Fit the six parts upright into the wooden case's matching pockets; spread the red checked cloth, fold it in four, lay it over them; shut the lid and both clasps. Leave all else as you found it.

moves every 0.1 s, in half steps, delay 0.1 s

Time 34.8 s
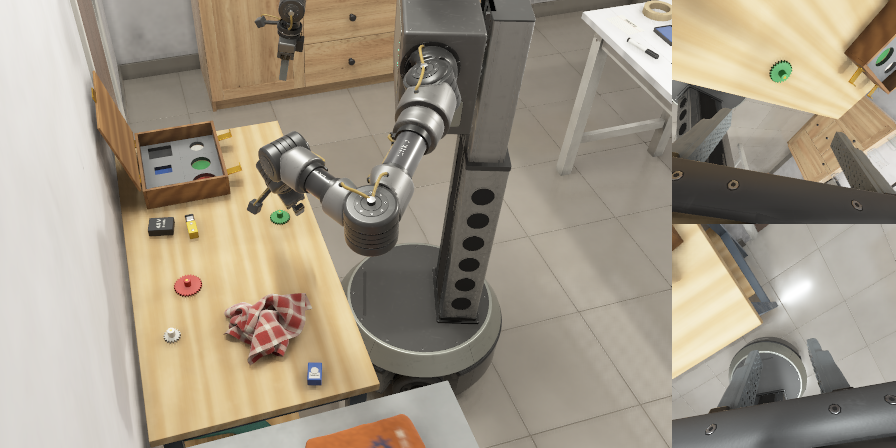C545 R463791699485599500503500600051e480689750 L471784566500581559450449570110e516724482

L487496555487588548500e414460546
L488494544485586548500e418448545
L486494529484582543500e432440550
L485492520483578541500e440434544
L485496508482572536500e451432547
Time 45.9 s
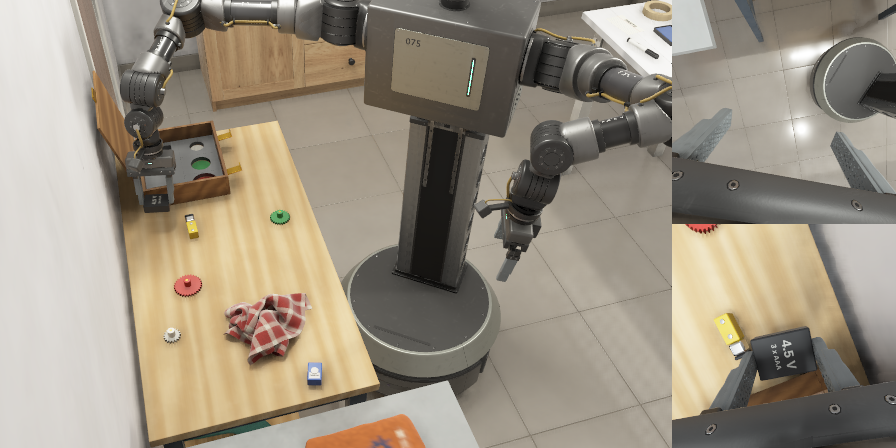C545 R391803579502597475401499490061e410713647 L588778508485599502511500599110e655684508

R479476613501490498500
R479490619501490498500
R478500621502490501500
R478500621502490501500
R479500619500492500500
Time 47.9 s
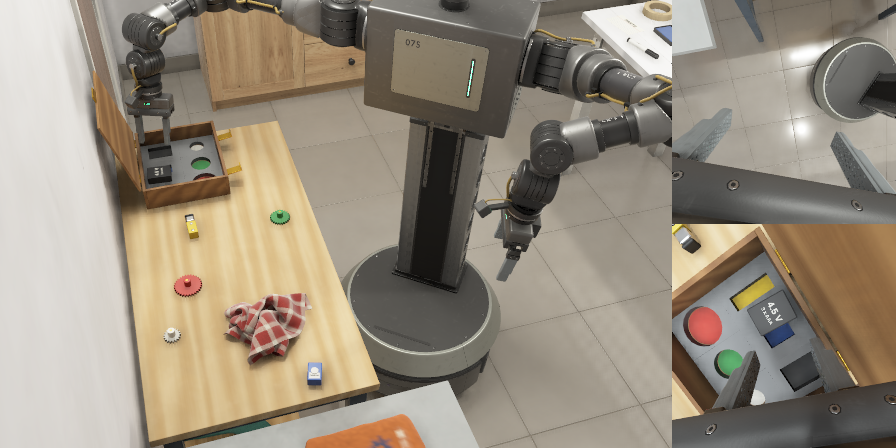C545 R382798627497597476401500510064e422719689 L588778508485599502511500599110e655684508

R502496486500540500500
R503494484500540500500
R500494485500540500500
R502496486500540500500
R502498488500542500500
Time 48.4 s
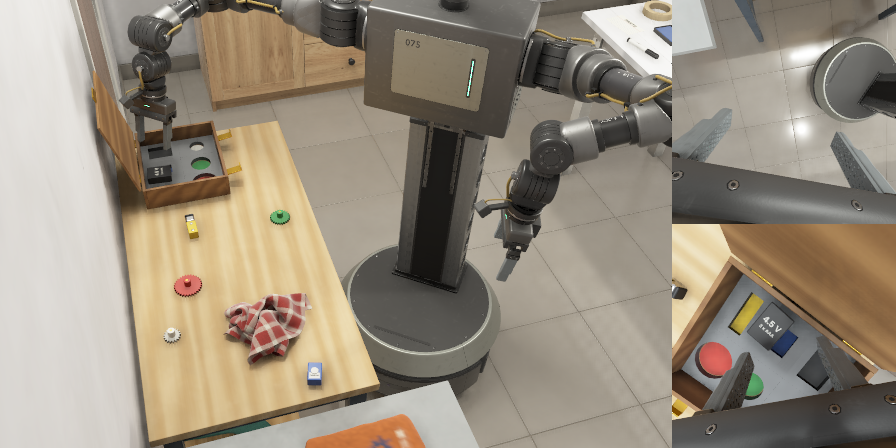C545 R382797624489597478410500544070e422719689 L588778508485599502511500599110e655684508

R502496488500542500500
R502496488500542500500e495506488
R502496488500540500500
R501498490500540500500
R502498492500540500500
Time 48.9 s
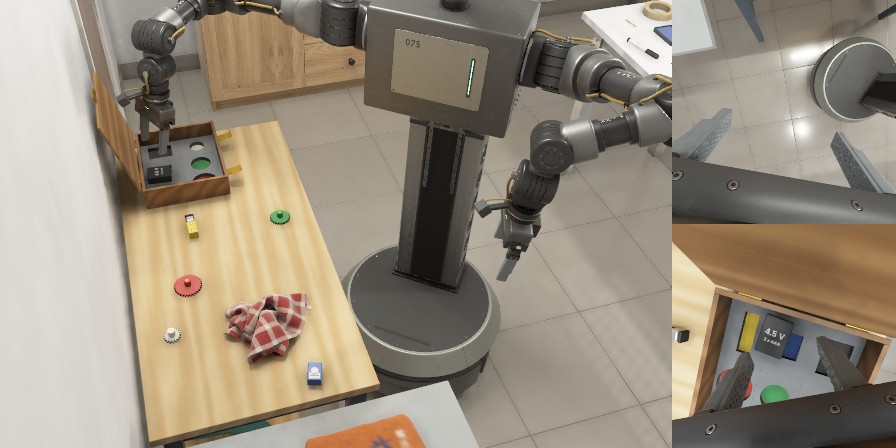C545 R382796621482597483431500572070e421720686 L588778508485599502511500599110e655684508

R502498492500542500500
R502498492500542500500
R503498490500540500500
R502500492500540500500
R502500492500540500500
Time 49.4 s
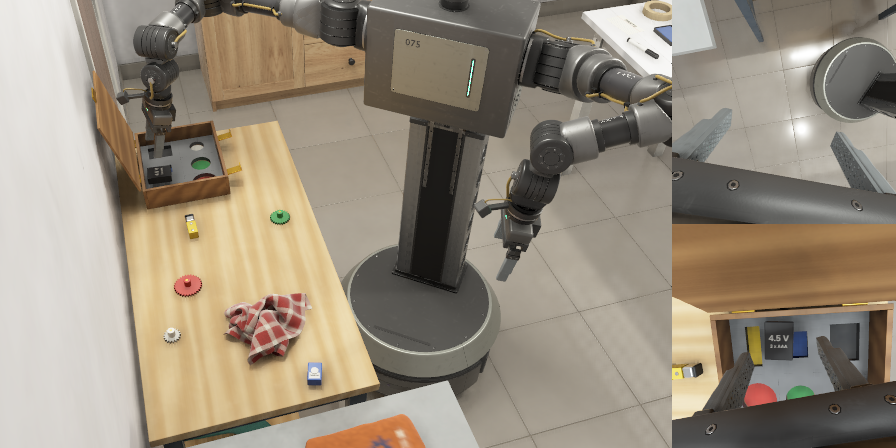C545 R383796619477597490460500592070e419718682 L588778508485599502511500599110e655684508

R504506487500532500500
R504510482500522500500
R505510485
hold
hold
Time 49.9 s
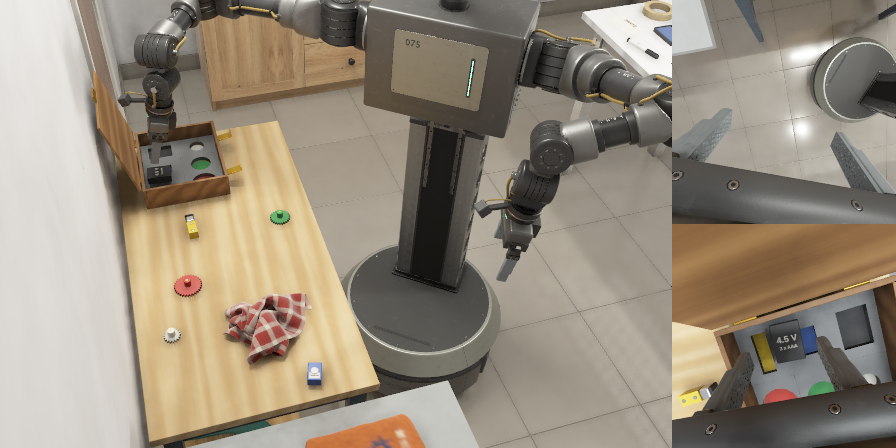C545 R384798615476597495479500598070e416717676 L588778508485599502511500599110e655684508

hold
R499528502
R497558501500502500500
R497572501
R497566501
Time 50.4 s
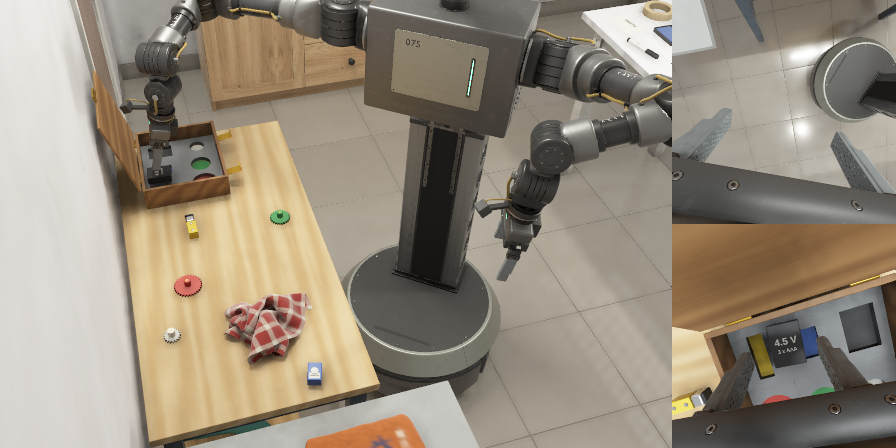C545 R384805616476597495480500598070e416718675 L588778508485599502511500599110e655684508

R499552502
R502540501
R502522501
hold
hold
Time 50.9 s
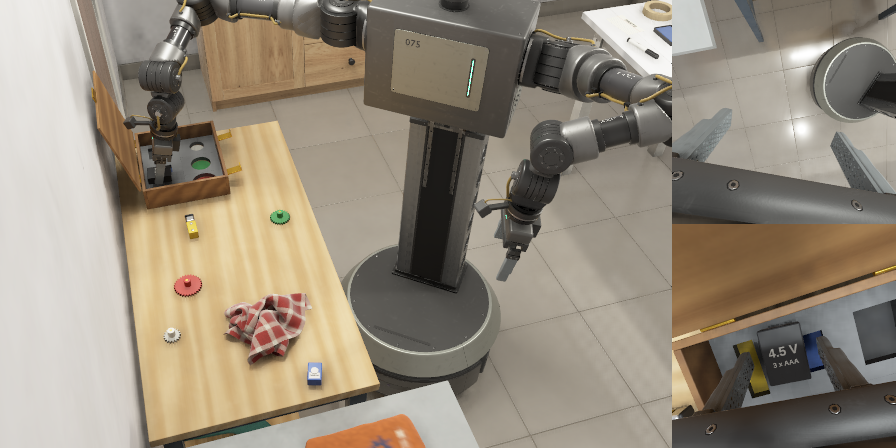C545 R383815616476597495480500598070e415719671 L588778508485599502511500599110e655684508

R500498500500500500460
R500498500500500500460
R500500500500500500460
R500500500500500500460
R500500500500500500490
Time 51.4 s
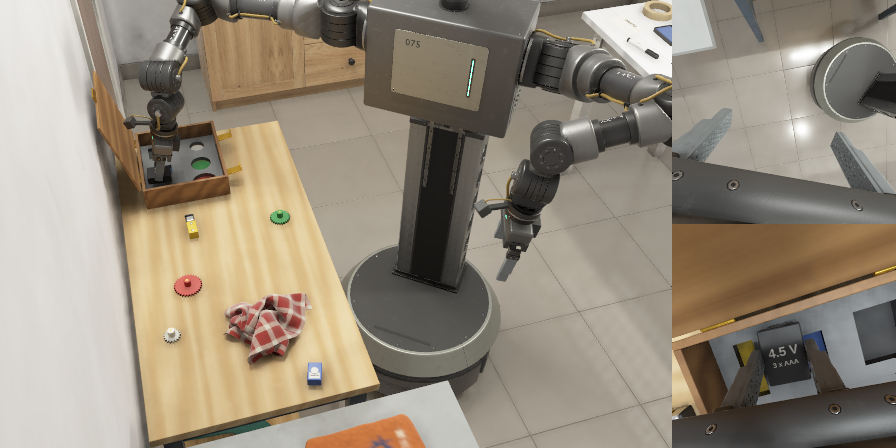C545 R383815616476597495480500598045e415719671 L588778508485599502511500599110e655684508

R500500500500500500490
R500500500500500500490
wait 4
R499476508500498500500
R497456522502498501500
R492460546502496501500
R489482566502494501500e525504559
R487500580504494501500e530512564
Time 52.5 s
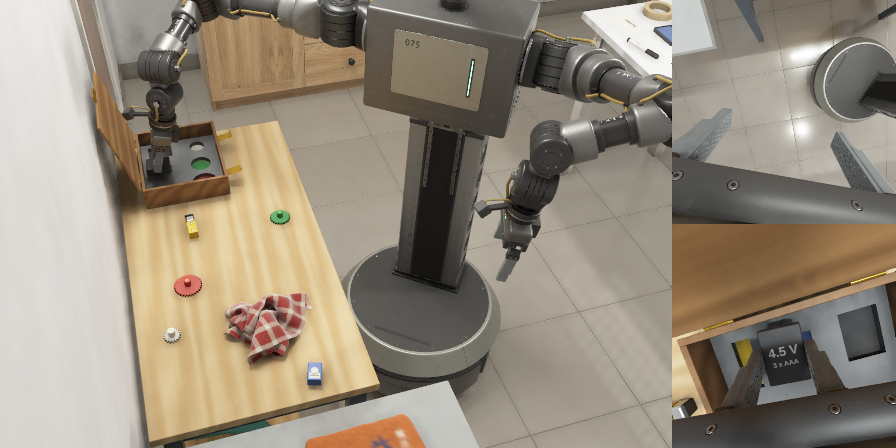C545 R383809620476597495478500598045e417718677 L588778508485599502511500599110e655684508

R484504583504494501500e530512562
R485504581504494501500
R486502575502492501500
R492500550502496501500
hold
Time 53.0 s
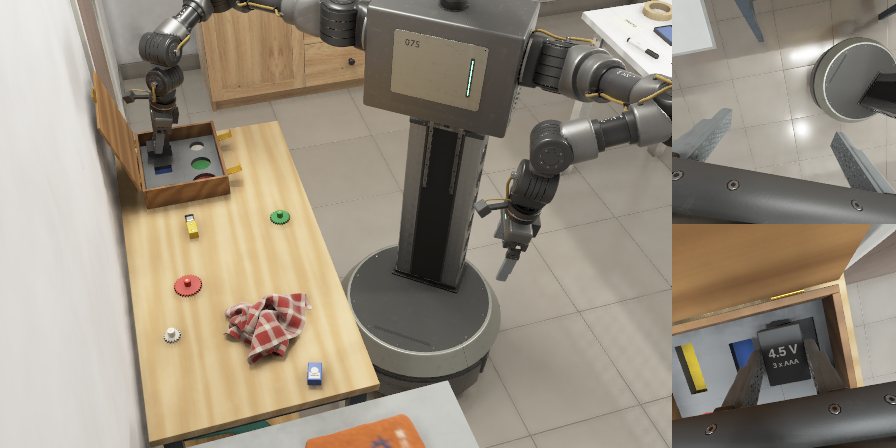C545 R379810639476597496473497596045e424720691 L588778508485599502511500599110e655684508

hold
hold
hold
hold
R499512504
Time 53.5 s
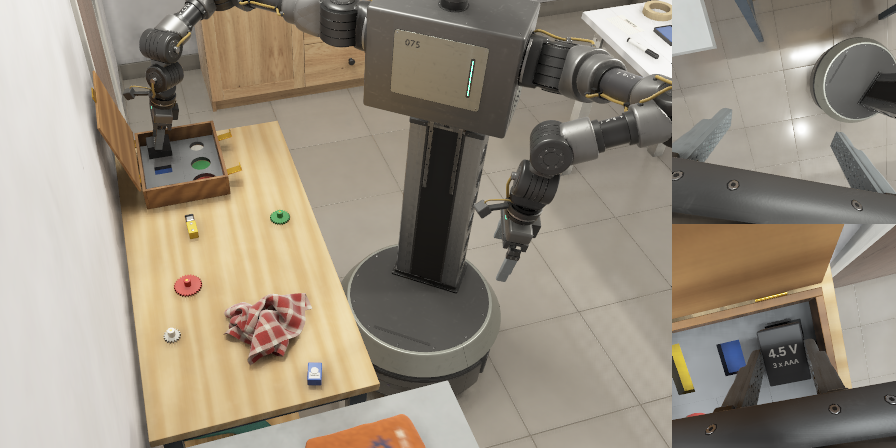C545 R379810642476597497472496596045e425720693 L588778508485599502511500599110e655684508

R498526506
R499530504
R499526502
R502524501
R502520501
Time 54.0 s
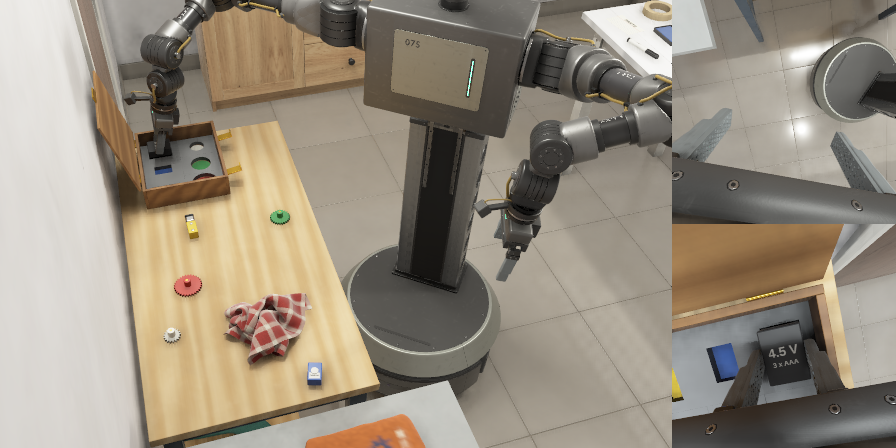C545 R378815643476597497472496596045e424720692 L588778508485599502511500599110e655684508

R500512500
R500504500
hold
R502500501499500502500
hold
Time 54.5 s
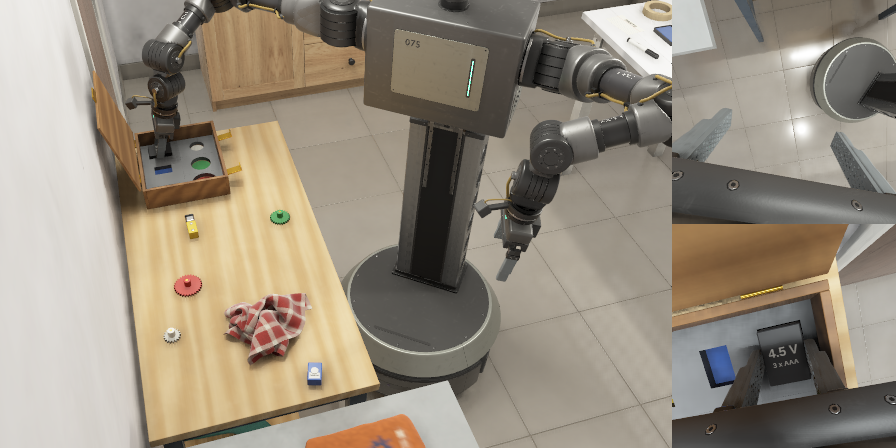C545 R379818643476597497472496596045e424720691 L588778508485599502511500599110e655684508

hold
hold
R500500500500500500510
R501500498500500500505
hold
hold
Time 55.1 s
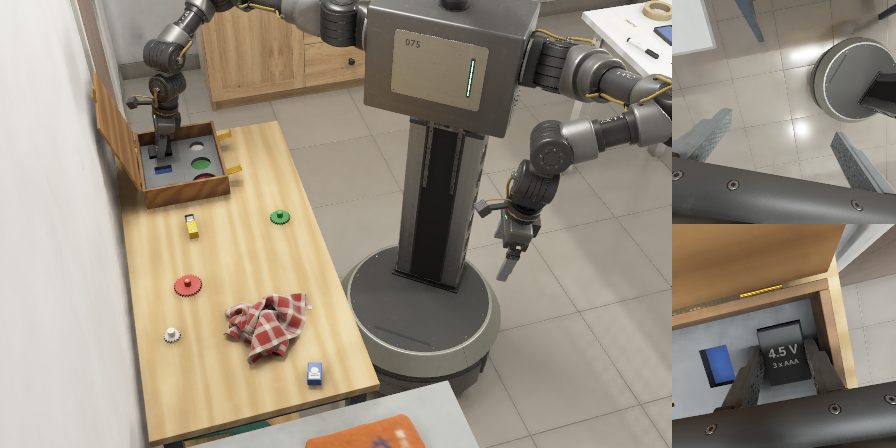C545 R379818643475597496472497596047e424720691 L588778508485599502511500599110e655684508

R500492500
R500478500
R502456492
R508432482
R514428471500492500500e502500501
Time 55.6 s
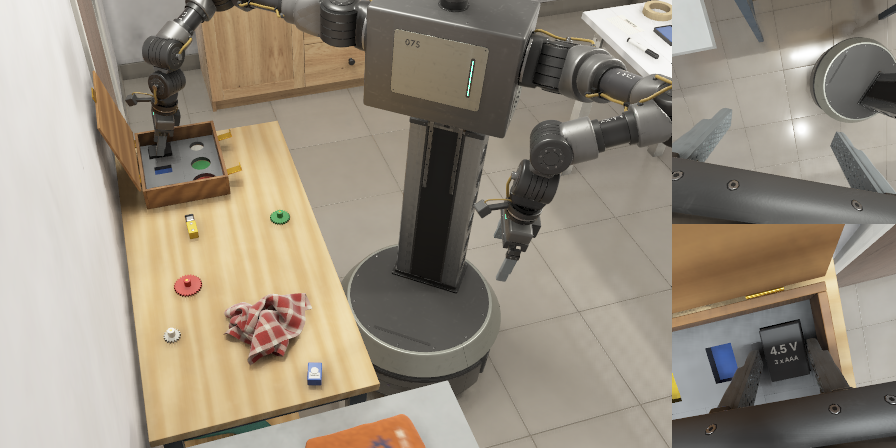C545 R379814642475597496472497596050e424720692 L588778508485599502511500599110e655684508

R519446462501482498500e497504495
R521468454501470498497
R520482452501464498500
R522488452500460500500
R525490449498458499500
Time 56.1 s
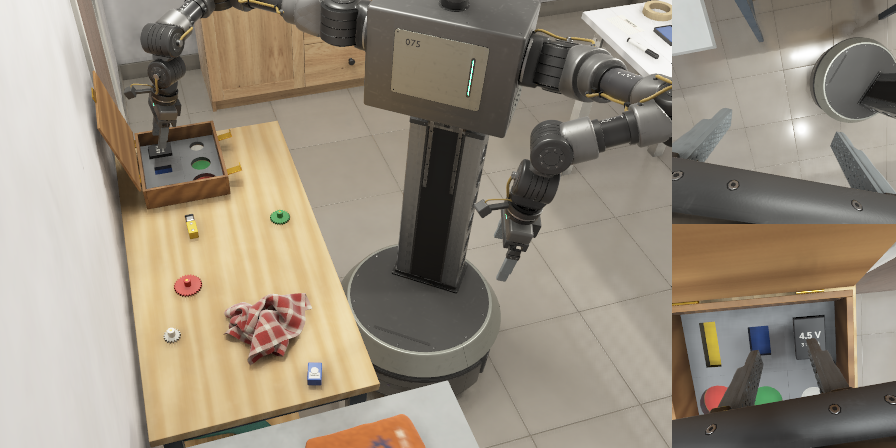C545 R383802633476597492456497590047e424719691 L588778508485599502511500599110e655684508

R528492444499458497500
R528496440499458497500
R528500438499458497500
R528500438500458500500
R531498436500458500500
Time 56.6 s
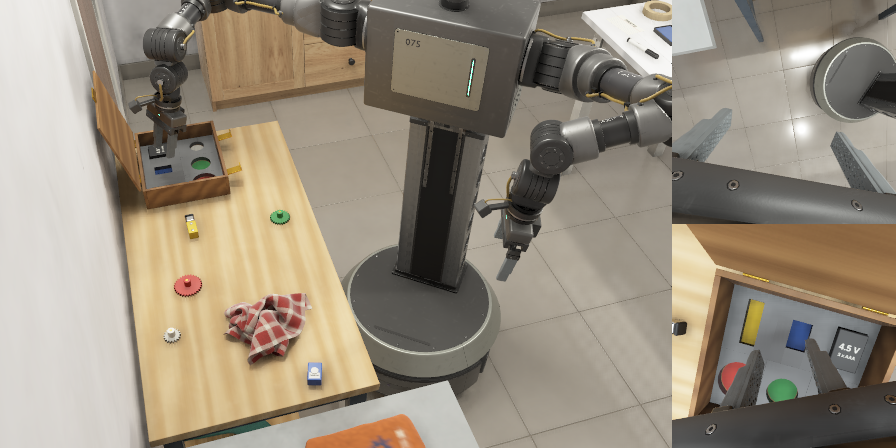C545 R389801619482597484427498569047e421718686 L588778508485599502511500599110e655684508

R533498437498458499500
R533498437499458497500
R530500438499458497500
R531500436499458497500
R530500438500460500500
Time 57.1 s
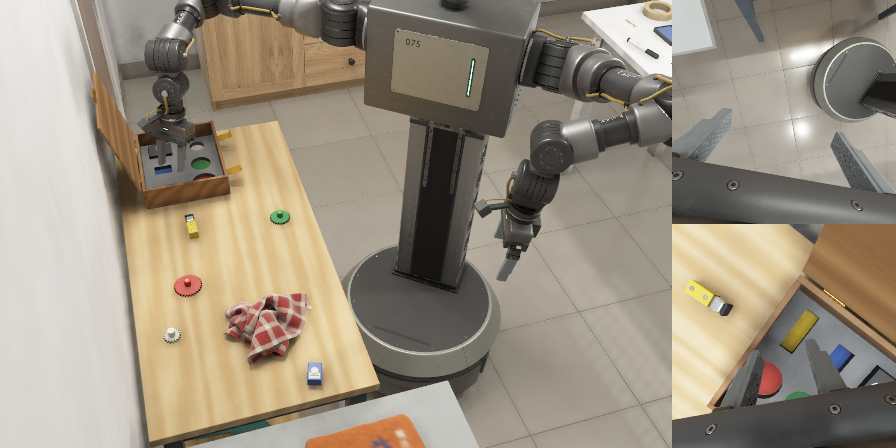C545 R397800603490597478408499538047e416717676 L588778508485599502511500599110e655684508

R532498439500458500500
R532498439500458500500
R533498437499458497500
R530500438499458497500
R529500442499458497500
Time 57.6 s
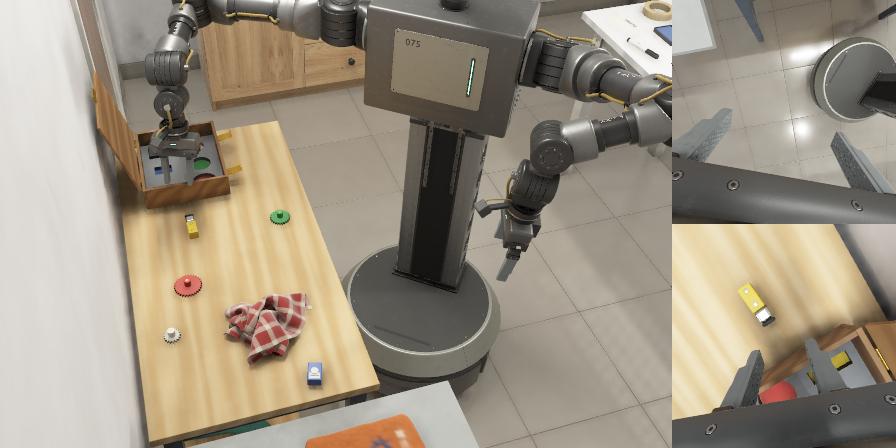C545 R404800588498597476400499503047e412717663 L588778508485599502511500599110e655684508

R528502446498458499500
R523506453500466500500e493494449
R521516461500476500500
R513516473500486500500
R508510488
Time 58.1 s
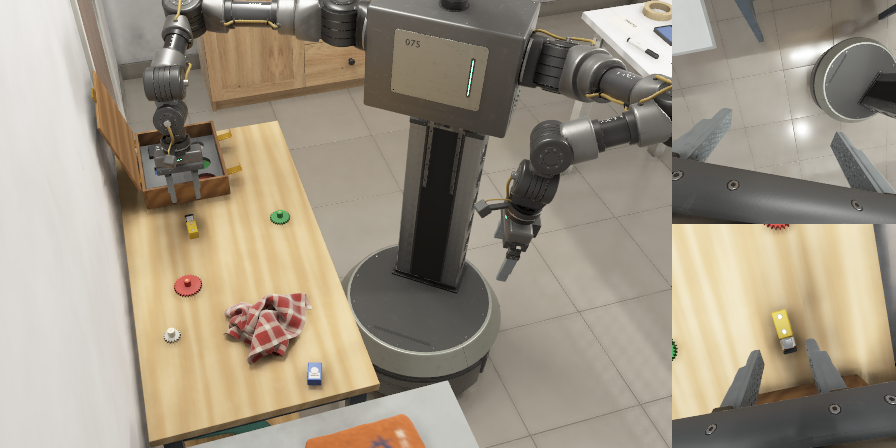C545 R410802575507597476404500473047e410716650 L588778508485599502511500599110e655684508

hold
hold
hold
R500500500
hold
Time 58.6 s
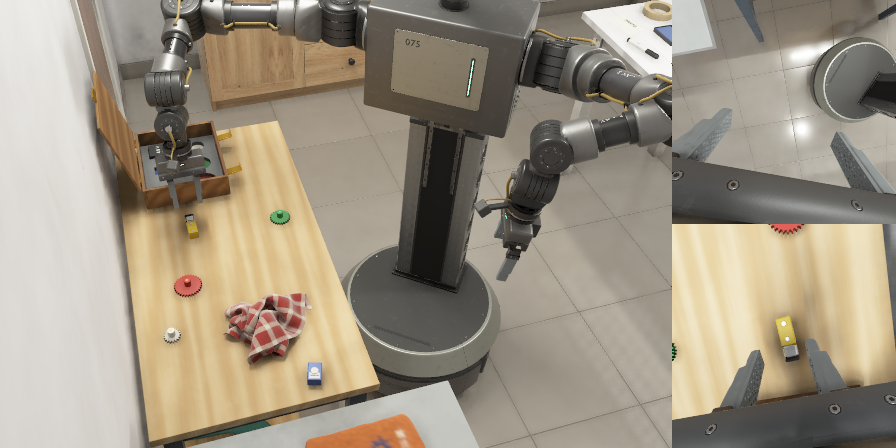C545 R411803574508597477405500470047e410717648 L588778508485599502511500599110e655684508

R500506500
R499530497500498500500
R497556495500496500500
R498570493
R499566496
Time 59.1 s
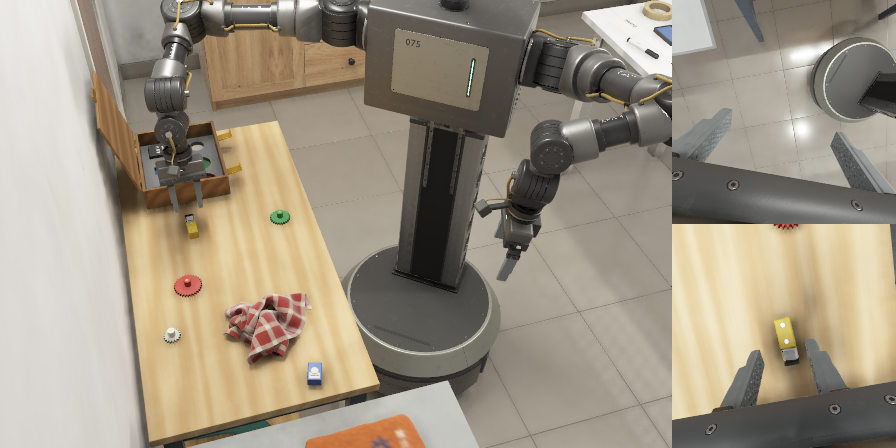C545 R411808573508597477405500469047e410718646 L588778508485599502511500599110e655684508

R501554498
R500540500
R499522502
hold
hold
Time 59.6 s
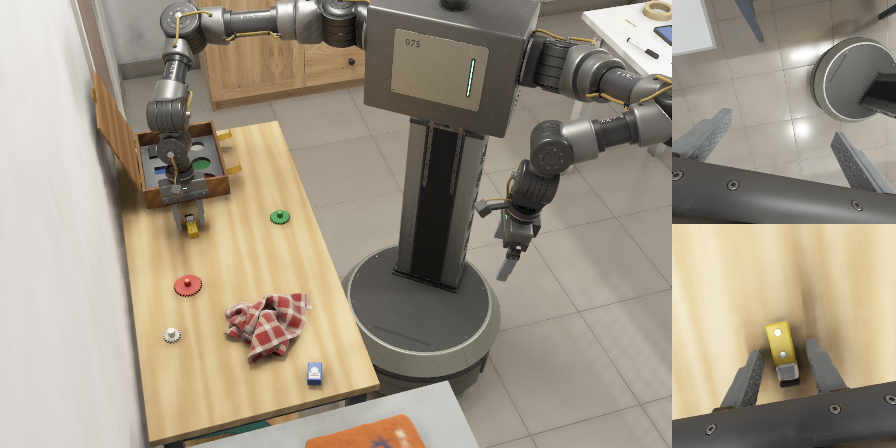C545 R411821572508597477405500469047e410723642 L588778508485599502511500599110e655684508

R502500501500500500460
R502500501500500500460
R500500500500500500460
R500498500500500500460
hold
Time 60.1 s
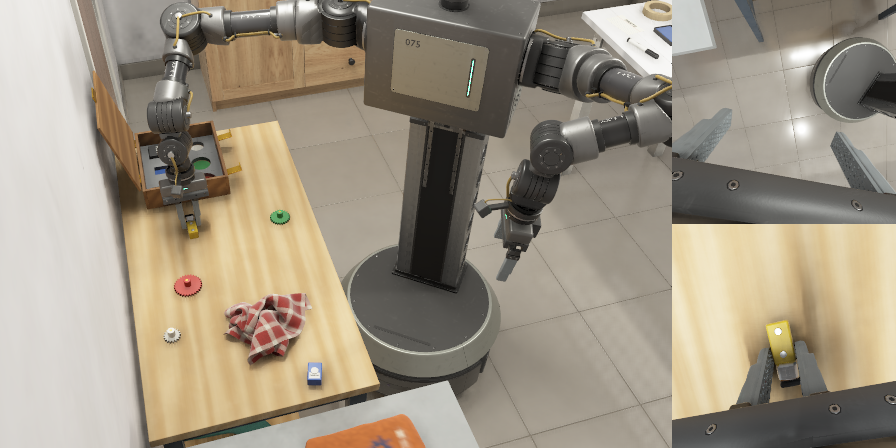C545 R411821573508597477405500469023e410723642 L588778508485599502511500599110e655684508

hold
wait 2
R499462502
R496426507
R488410517500502500500
R485420527500506500500
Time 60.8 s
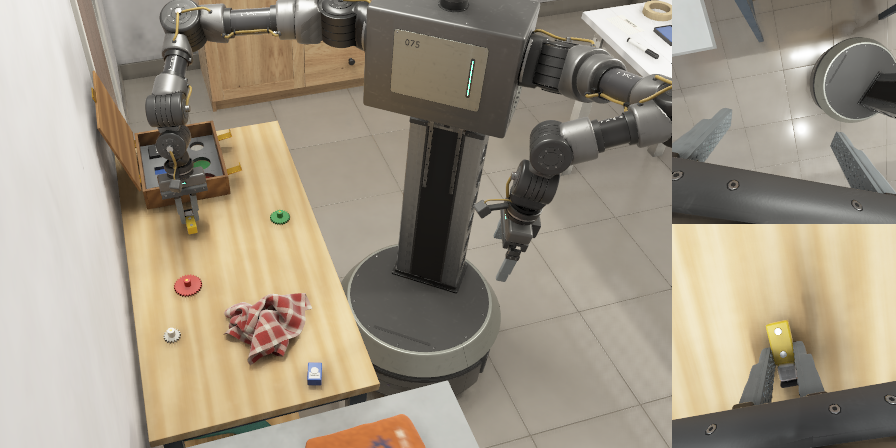C545 R411814573508597477405500469022e410721645 L588778507485599502511500599110e655684508

R483444526500518500500
R485470520500532500500
R486484517501540498500
R486488517500540500500
R486488519500540500500
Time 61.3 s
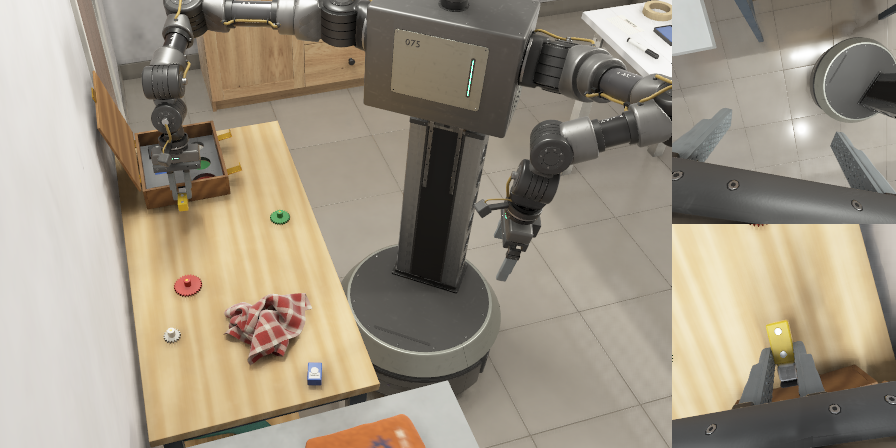C545 R407802578504597475401500487022e411717654 L588778508485599502511500599110e655684508

R485490520500542500500
R484490522500542500500
R484494524502540501500
R482494524502540501500
R484496524500540500500
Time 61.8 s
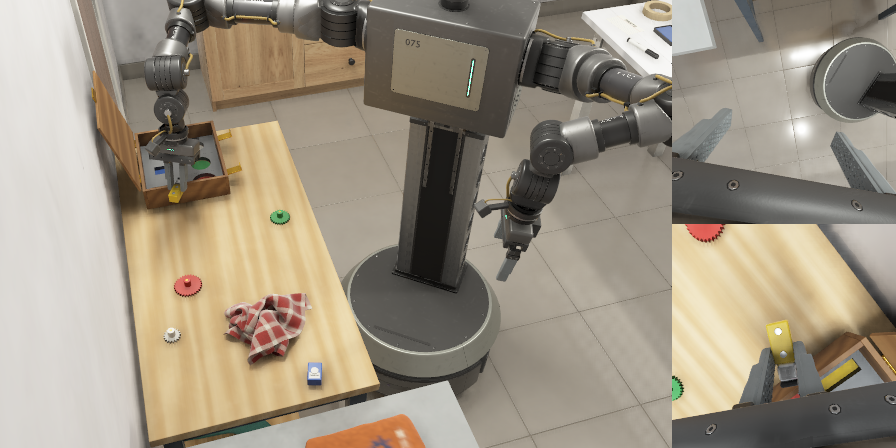C545 R403799584495597476402500522022e411717659 L588778508485599502511500599110e655684508

R483496528500542500500
R482498530500540500500
R480500529500540500500
R480500529500540500500
R480500529502542501500
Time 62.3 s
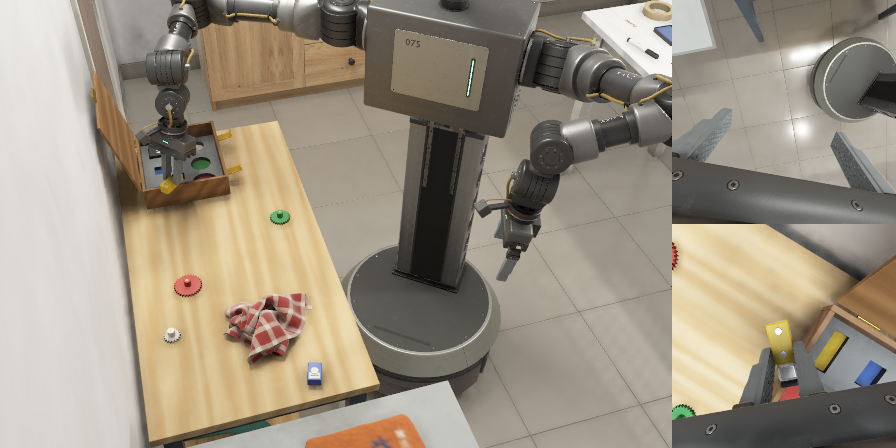C545 R399799590487597479415500553022e412717663 L588778508485599502511500599110e655684508

R482500530502542501500
R483500528500540500500
R483500528500540500500
R483500528500540500500
R483500526499540502500
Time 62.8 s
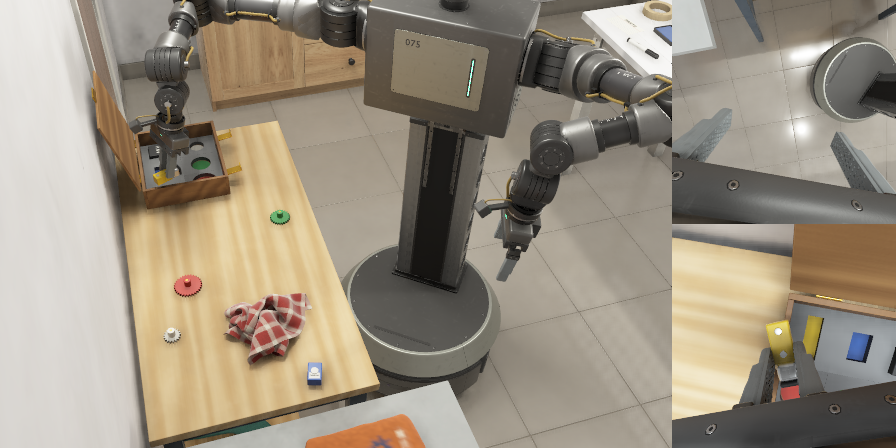C545 R394799597481597485439500579022e413717666 L588778508485599502511500599110e655684508

R486502523502540501500
R489504522502540501500
R487512521500530500500
R486518525500520500500
R490514518
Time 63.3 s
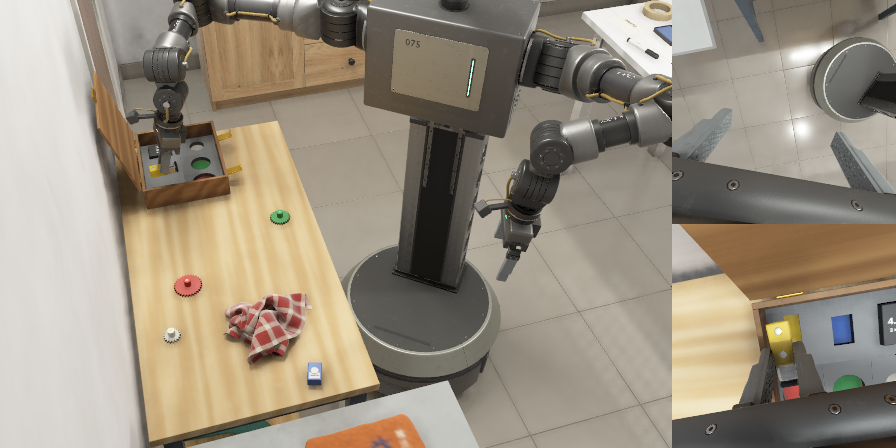C545 R391800603477597492468500595022e413717666 L588778508485599502511500599110e655684508

hold
hold
hold
hold
hold
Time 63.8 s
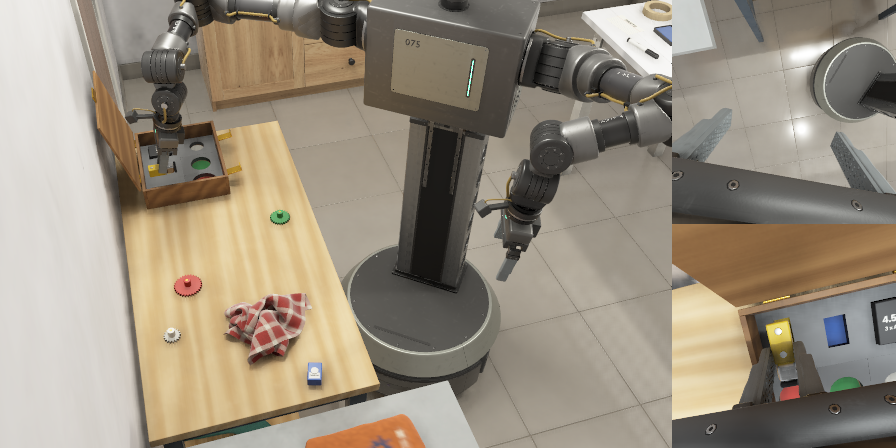C545 R390802605477597493471500596022e413717667 L588778508485599502511500599110e655684508

R500526500
R500552500497502501500
R500562500
R500550500
R500538500
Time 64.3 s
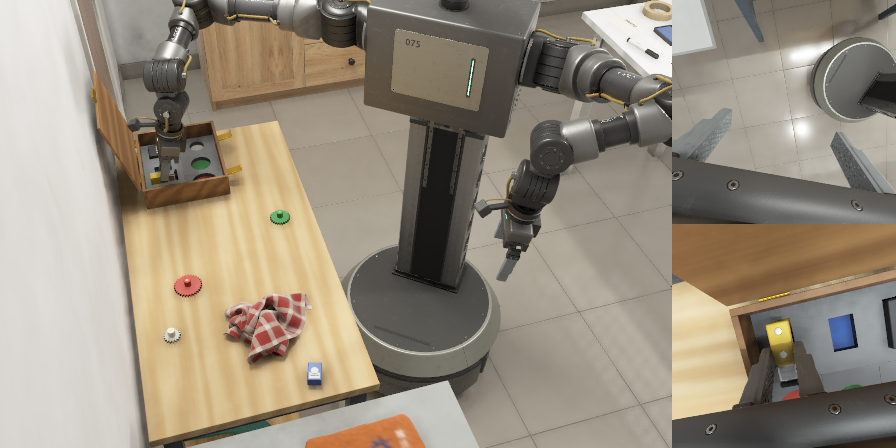C545 R390810605476597493472500596022e413719666 L588778508485599502511500599110e655684508

R500528500
R500524500
R500522500
R500514500
hold
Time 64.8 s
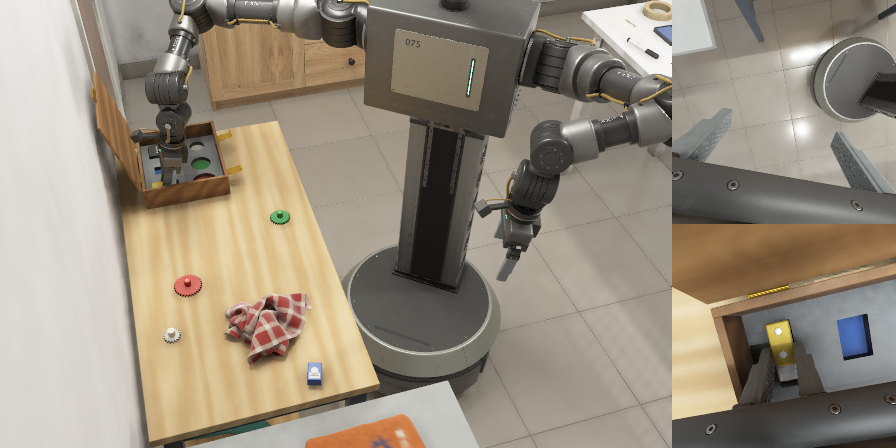C545 R389817605476597492472501596022e413720664 L588778508485599502511500599110e655684508

hold
hold
R502500501500500500511
R500500500
hold
hold
